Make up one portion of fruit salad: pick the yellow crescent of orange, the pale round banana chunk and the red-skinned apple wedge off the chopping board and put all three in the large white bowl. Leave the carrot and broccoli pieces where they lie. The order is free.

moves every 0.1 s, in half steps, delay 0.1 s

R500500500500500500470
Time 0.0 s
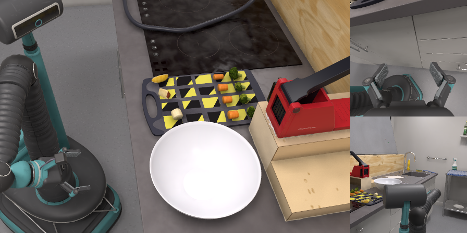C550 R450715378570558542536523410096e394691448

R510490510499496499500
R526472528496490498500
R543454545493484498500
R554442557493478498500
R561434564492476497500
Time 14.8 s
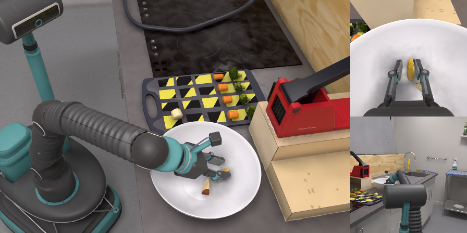C550 R542691369576561520526500403030e426696409

hold
R499474501
R494446506500500500521
R484426524501500499500
R473418542500498497500
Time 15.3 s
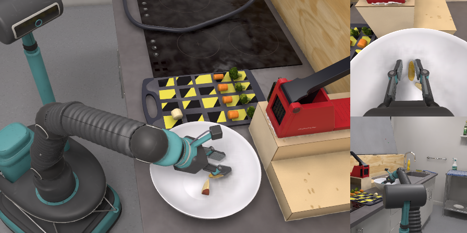C550 R540681371576561521526500403030e429697407

R463418554500498494500
R459426561503498494500
R451434571502496496500
R450448575500496500500
R444470581498496507500
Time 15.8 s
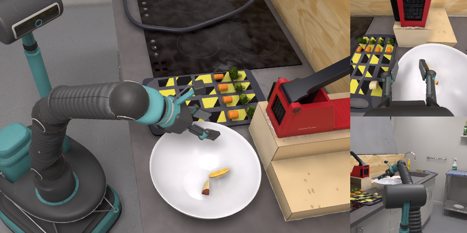C550 R529663388578559522528499404051e423694413

R443496585497496514500
R444526581497496514500
R449552571
R456572561498498504500
R462578553498498504500
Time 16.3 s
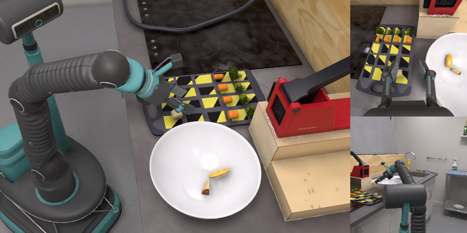C550 R515671408572565523531500405051e402689428

R474566536
R482544522500498503500
R490526512
R496512507
R497504503
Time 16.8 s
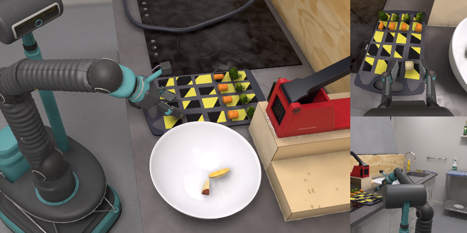C550 R511683414571566524532500405051e391689433

hold
R500500500
hold
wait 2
R504514502
R508530503
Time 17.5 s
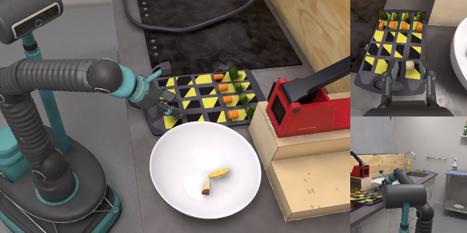C550 R511684414571567524532500405051e390689433

R511540503
R511538503500500500471
R511532503
R508524503
R504514502
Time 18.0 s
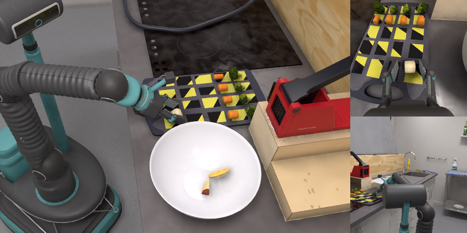C550 R514693415571567524532500405051e389689433

R500504500
hold
hold
hold
hold
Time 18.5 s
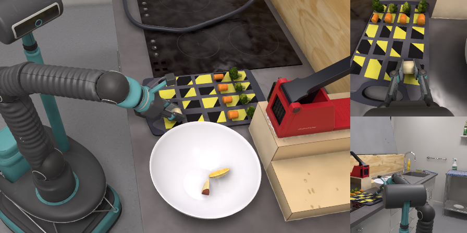C550 R514693415571567524532500405023e389689433

R500500500500500500497
R500500500500500500496
R500500500500500500509
hold
R501496499
R502472493500502500500
R503444486500506500500
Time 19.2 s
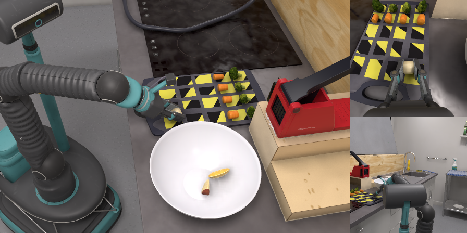C550 R514692415571567524532500405022e390689433

R507420469499516501497
R510408452500524503509
R514404442500526503500
R514412440500526503500
R514440442500530503500
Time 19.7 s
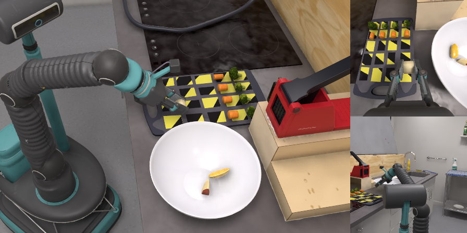C550 R516670404572568511515500401022e406690426

R514470440500532503500
R518496423498530504500
R521510406498526504500
R521514414499520501500
R515510434499516501500
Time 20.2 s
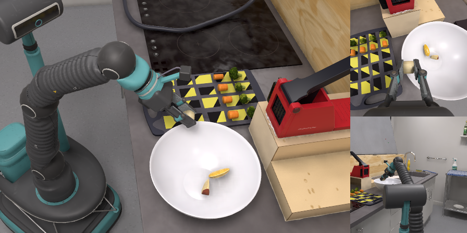C550 R520665387570571494492500400023e417692420

R508504465
hold
R500500500
hold
hold
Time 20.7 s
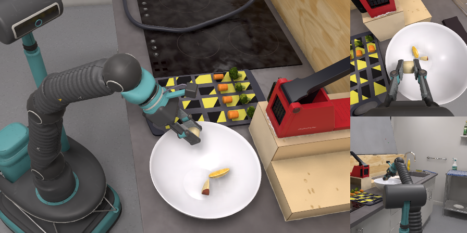C550 R522667378569571489485500401023e421693417

R502516487501502504500
R504536472503504511500
R508556456505506520500
R508566451505508523500
R511572448504510524500
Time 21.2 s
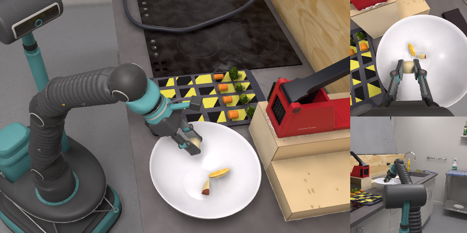C550 R523675371562578489481501402023e426695413

R508568454504510524500
R505558468504506518500
R502544482502502514500
R499534493
R502532496501500504513
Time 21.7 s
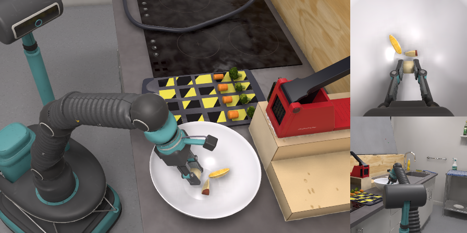C550 R525691362547587488476500403023e431697410

R500516500
hold
R499498501
hold
hold
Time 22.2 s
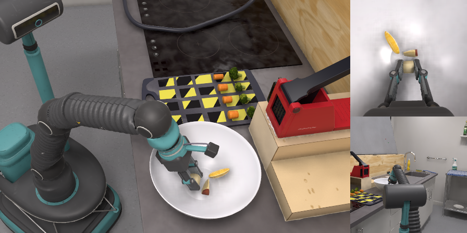C550 R525694362546588489476500403036e429696410

hold
hold
hold
hold
R500478500500500497500
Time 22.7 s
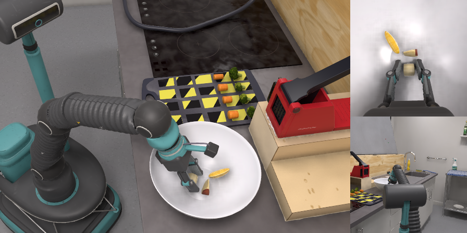C550 R525694362546588489476500403036e429696410

R497452503497500491540
R483432511496500484540
R467422523495500480540
R454418530494500479540
R447422534495500480540
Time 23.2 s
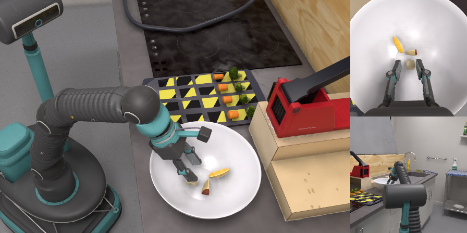C550 R520679365556581486476500403039e424694413

R445426535495500477540
R448430535494500476533
R457442530495500480500
R470460520498500486500
R486480508
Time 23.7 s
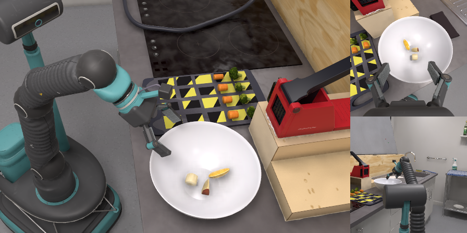C550 R508661374570569482476500403096e410690422

R494494503500500497500
hold
hold
hold
hold
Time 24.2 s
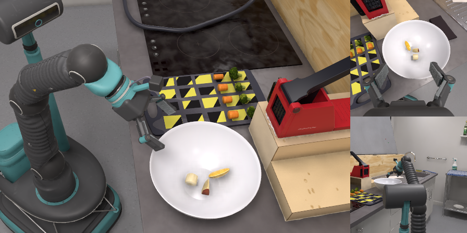C550 R506660375572567482476500403095e409690422

hold
hold
hold
hold
hold
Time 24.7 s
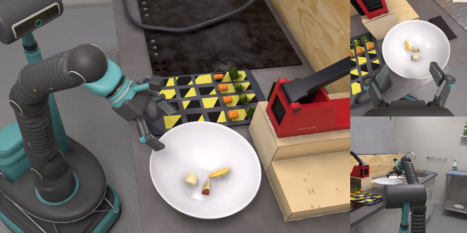C550 R506660375572567482476500403095e409690422

hold
hold
hold
hold
hold
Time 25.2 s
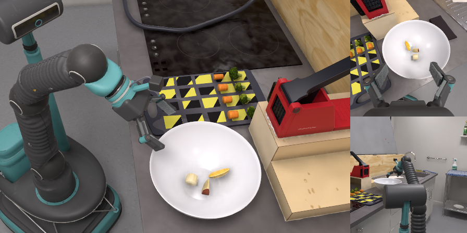C550 R506660375572567482476500403095e409690422

done
